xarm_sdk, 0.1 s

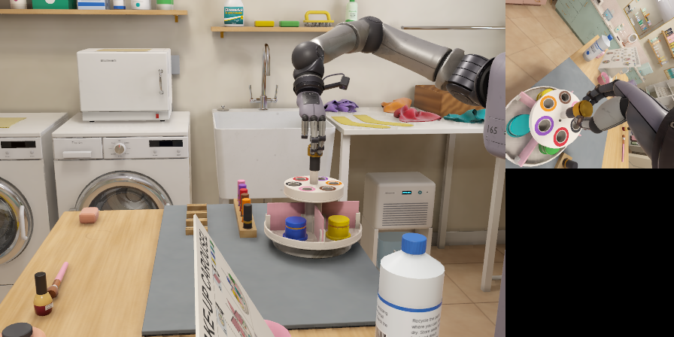R 503 -112 226, 0 -2 -100, 34 94 -2, 27, tips 12 19 104, 20 59 105, 6 58 105, -9 35 49. Base. Camera 1023 926 486, -33 -91 -26, -94 34 1
arm.set_servo_cartesian([503.1, -112.1, 225.5, -179.1, 0.3, 160.1])
arm.set_gripper_position(280)
arm.move_thumb(12.4, 19.4, 104.0)
arm.move_index(19.7, 58.7, 105.2)
arm.move_middle(5.6, 58.4, 104.9)
arm.move_ring(-8.6, 34.7, 48.9)
base.move(0.0, 0.0, 0.0)

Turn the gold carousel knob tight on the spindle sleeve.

arm.set_servo_cartesian([502.3, -109.8, 226.0, -180.1, -0.1, 128.4])
arm.set_gripper_position(124)
arm.move_thumb(14.4, 29.9, 102.0)
arm.move_index(19.2, 55.1, 104.9)
arm.move_middle(5.6, 53.4, 103.9)
arm.move_ring(-8.6, 34.9, 48.2)
base.move(0.0, -0.1, 0.0)
